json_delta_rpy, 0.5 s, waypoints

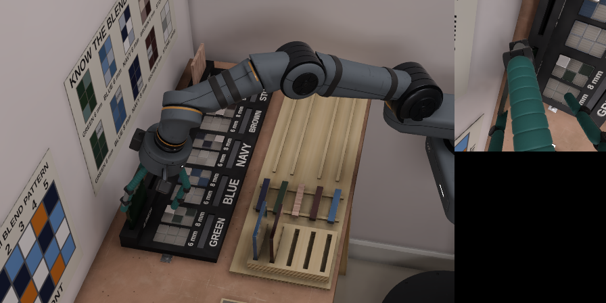R 793 49 107, 37 -12 -92, -68 -72 -18, 117. Base. Camera 562 1156 1309, 3 -71 -70, -100 2 -6

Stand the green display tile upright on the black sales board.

{"arm": {"position": {"x": -0.4, "y": -0.3, "z": -8.6}, "rotation": {"roll": 0.3, "pitch": -0.2, "yaw": 0.2}, "grip": 0.87}, "base": {"forward": 0.0, "left": 0.1, "turn_left": 0.0}}
